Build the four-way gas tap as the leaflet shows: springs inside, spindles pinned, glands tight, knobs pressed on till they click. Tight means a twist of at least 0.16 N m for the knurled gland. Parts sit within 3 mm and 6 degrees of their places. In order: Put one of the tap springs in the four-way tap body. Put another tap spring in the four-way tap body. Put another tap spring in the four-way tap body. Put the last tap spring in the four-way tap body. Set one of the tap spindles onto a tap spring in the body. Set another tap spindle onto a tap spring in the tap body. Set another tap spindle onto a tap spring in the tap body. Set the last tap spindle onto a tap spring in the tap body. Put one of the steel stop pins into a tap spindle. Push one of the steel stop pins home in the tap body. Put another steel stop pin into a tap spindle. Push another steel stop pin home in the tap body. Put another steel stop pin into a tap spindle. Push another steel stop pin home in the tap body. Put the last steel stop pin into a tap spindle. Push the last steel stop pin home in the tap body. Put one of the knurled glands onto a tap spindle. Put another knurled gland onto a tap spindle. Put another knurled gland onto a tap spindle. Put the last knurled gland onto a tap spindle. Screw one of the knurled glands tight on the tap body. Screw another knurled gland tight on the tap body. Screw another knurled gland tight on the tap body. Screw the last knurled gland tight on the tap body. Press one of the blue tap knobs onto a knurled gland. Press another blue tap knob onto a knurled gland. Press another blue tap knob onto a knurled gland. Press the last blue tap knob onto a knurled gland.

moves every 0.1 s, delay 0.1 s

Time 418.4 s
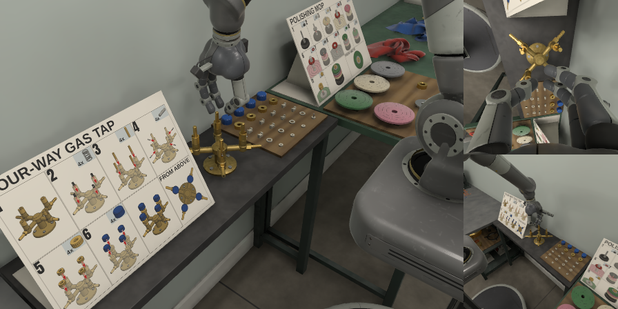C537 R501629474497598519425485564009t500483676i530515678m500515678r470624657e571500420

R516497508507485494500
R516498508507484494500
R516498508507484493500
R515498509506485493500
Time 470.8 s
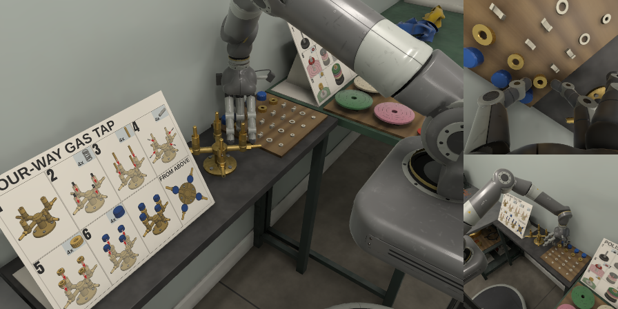C537 R509670517500600496504496400036t500470676i530623658m500529678r470623658e523547438

Ri500501499
hold
hold
Ri500504497
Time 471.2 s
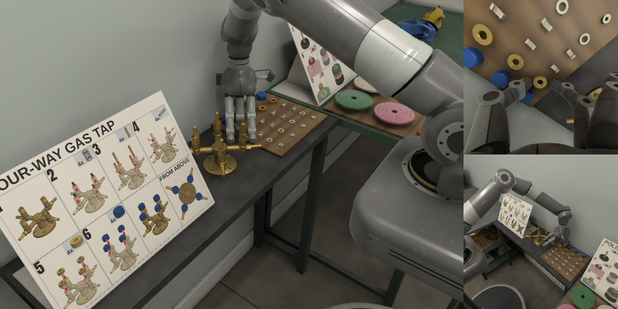C537 R509670517500600496504496400035t500469676i530622660m500528678r470625657e523547438

hold
Ri500504496
Ri500501499
Rt500503499m500497500
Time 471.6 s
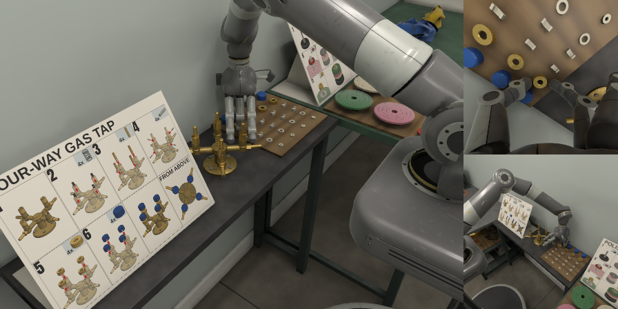C537 R509670517500600496504496400035t500469676i530625656m500528678r470625657e523547438

R500501500i500498502m500496499r500498501
R500502501t500503500i500499501m500498501r500500499
Rt500501500m500499500r500501499
Rt500503499i500496503m500497499r500498502
Rt500501500i500500499m500499500r500501500
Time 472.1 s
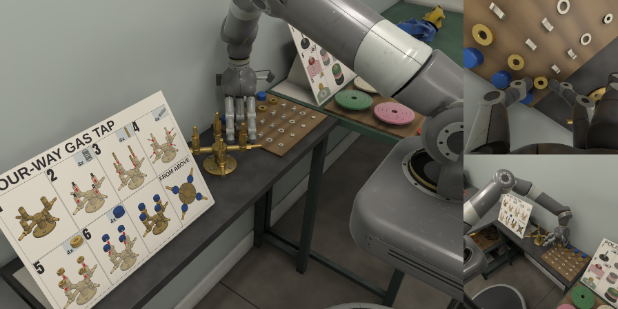C537 R509670517500600496504496400030t500472676i530624657m500525678r470625657e523547438

Rt500503499i500498502m500496499r500497503
Rt500502500i500496504r500494505
Rt500499500i500502499m500500501r500501499
Rt500501500i500498501m500497500r500499501
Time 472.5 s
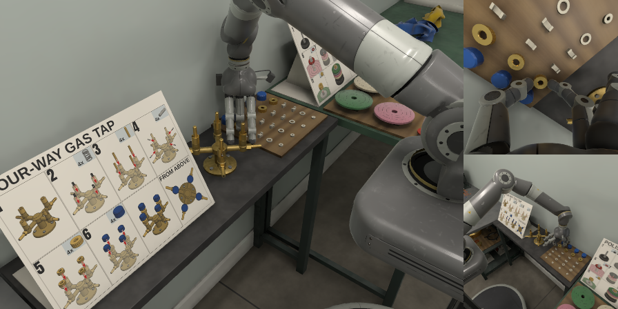C537 R509670517500600496504496400025t500474675i530621660m500523677r470620661e523547438

Ri500499501r500497502
Rt500502500i500497503m500496499
Rt500503500i500493505
Ri500496503r500494504
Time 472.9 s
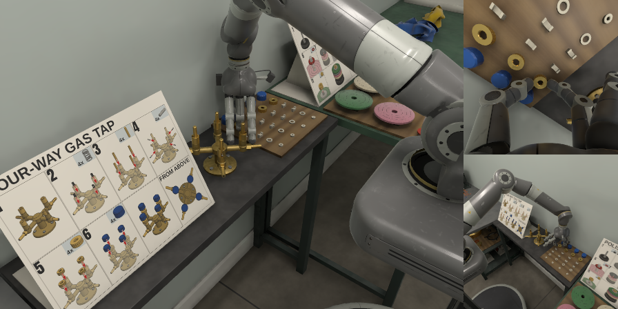C537 R509670517500600496504496400025t500474675i530620661m500522678r470617663e523547438

Ri500497502r500494504
Ri500495503m500496499
Rt500503499r500497502
hold
